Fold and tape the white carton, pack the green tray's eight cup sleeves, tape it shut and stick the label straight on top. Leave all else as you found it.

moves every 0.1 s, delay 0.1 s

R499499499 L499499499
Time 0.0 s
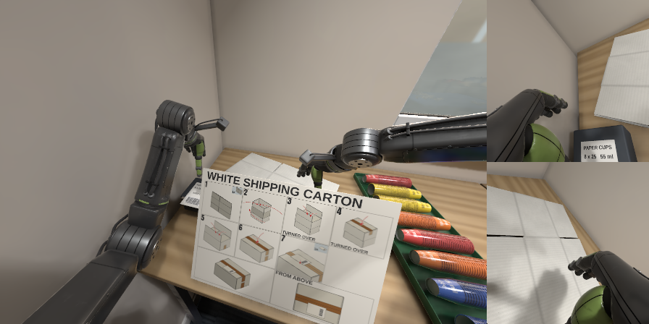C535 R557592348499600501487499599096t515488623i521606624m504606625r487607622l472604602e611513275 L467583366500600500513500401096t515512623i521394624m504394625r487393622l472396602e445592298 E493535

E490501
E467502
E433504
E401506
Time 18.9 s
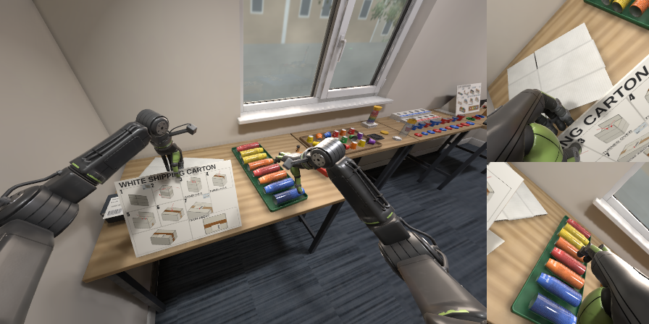C538 R547611365497600507466493594096t515464606i521629607m504630608r487631605l469625583e600603290 L442607366507594466518466408026t516471623i521432625m504429625r488431622l473429609e407570294 E495538

Lt500496500i500502500m500501500r500503500l500503500
Lt501487496i500507498m500504499r500504500l500504500
Lt500498501i500503501m500504501r500505500l500505500
Lt499502502i500501501m500503501r500505500l500505500
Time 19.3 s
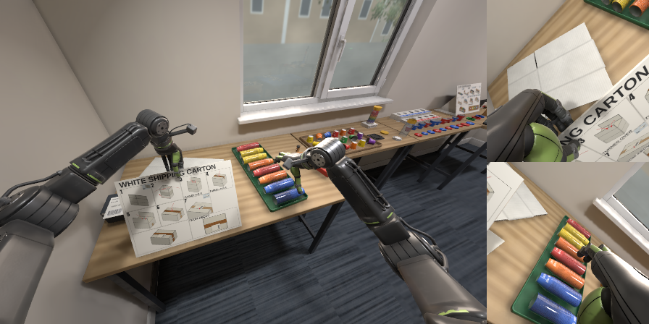C538 R547611365497600507466493594096t515464606i521629607m504630608r487631605l469625583e600603290 L442607366507594466518466408011t516462622i521438624m504434625r488435622l473433609e407570294 E495538

Lt499510503i500500502m500503501r500505500l500505500
Li500505500m500505500r500505500l500505500
Lm500506500r500505500l500505500
Li500506500m500506500r500505500l500505500
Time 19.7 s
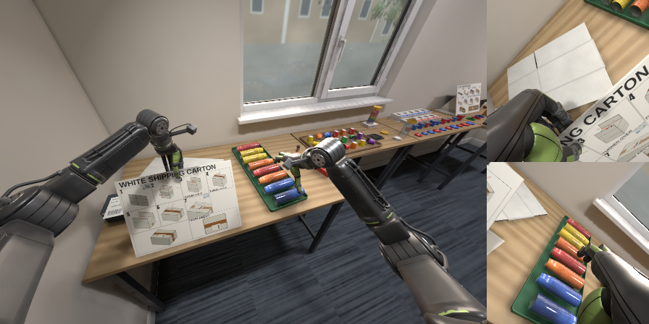C538 R547611365497600507466493594096t515464606i521629607m504630608r487631605l469625583e600603290 L442607366507594466518466408017t515471625i521440626m504438626r488441622l472438609e407570294 E495538

Li500505500m500506500r500505500l500505500
Li500506500m500506500r500505500l500505500
Li500506500m500506500r500505500l500505500
Lt500497499i500502499r500504500l500504500
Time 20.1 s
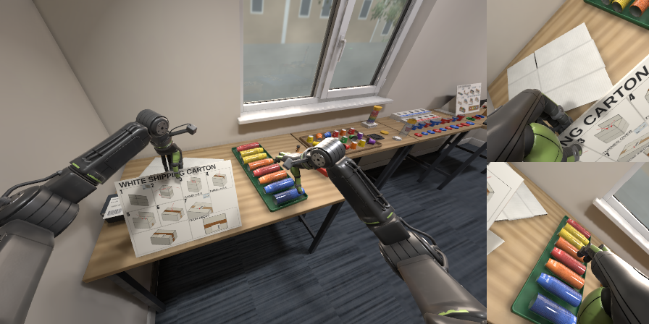C538 R547611365497600507466493594096t515464606i521629607m504630608r487631605l469625583e600603290 L442607366507594466518466408011t515471625i521446626m504446626r488448622l472446609e407570294 E495538

Lt501482495i499509496m500503498r500503500l500503500
Lt503469488i499515492m500505496
Lt504466483i499518490m500507494
Lt504471485i498519490r500501499
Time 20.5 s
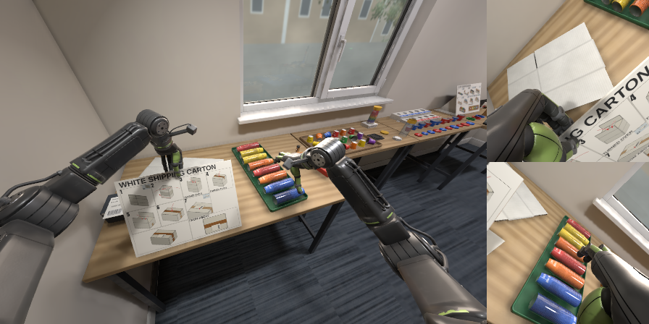C538 R547611365497600507466493594096t515464606i521629607m504630608r487631605l469625583e600603290 L442607366507594466518466408000t516460622i522448625m504449624r487450622l472448609e407570294 E495538

Lt503471485i497522489m501509496r501507497l500503500
Lt504472486r501507496
Li498523489
Lt504471485r501506497l501502499
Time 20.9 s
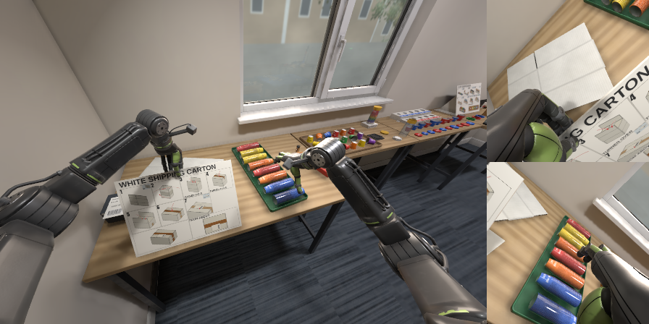C538 R547611365497600507466493594096t515464606i521629607m504630608r487631605l469625583e600603290 L442607366507594466518466408000t516461622i521449625m504450624r487451621l472451609e407570294 E495538

hold
L501498497
L503493491
L505488483
L507483475
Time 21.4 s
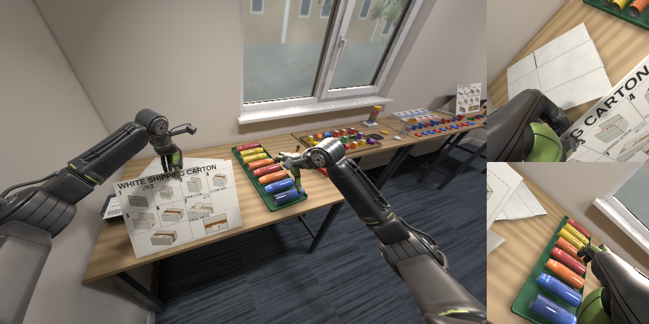C538 R547611365497600507466493594096t515464606i521629607m504630608r487631605l469625583e600603290 L443605364507594466518466408000t516461622i521449625m504450624r487452621l472452609e407570293 E495538

L508478472
L507474476
L506472483t502470484r501502499
L503467491
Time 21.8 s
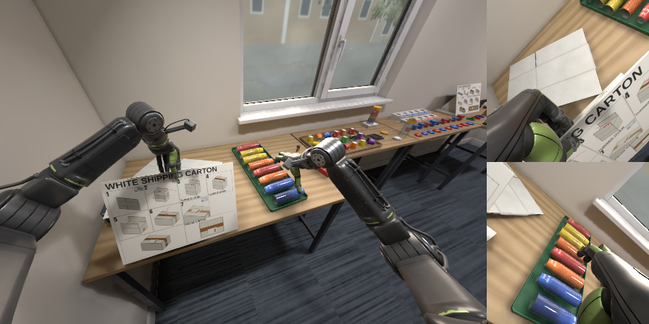C538 R547611365497600507466493594096t515464606i521629607m504630608r487631605l469625583e600603290 L447595353506594467518466408000t517461622i521448625m504451623r488454620l473452609e402567290 E495538

L502459497i498524487m500506497r500500501e503474504
Re499500501 L501455499e504464504
L497455501501500499500e502463500
L483464511506499496500i498523488r501504498e496476496
